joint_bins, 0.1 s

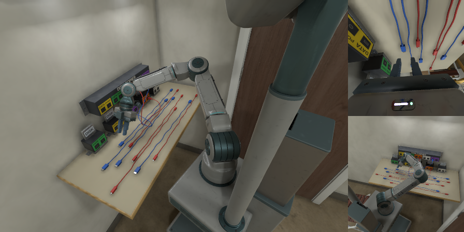R joints 45 62 81 104 -38 57 -58, 539 150 81, -9 50 -86, -98 -18 0, 26. Torso joints 472. Base. Camera -93 442 676, 52 -58 -62, -77 -64 -4

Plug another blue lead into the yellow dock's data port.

124 131 125 125 126 129 124 60 128 128 128 128
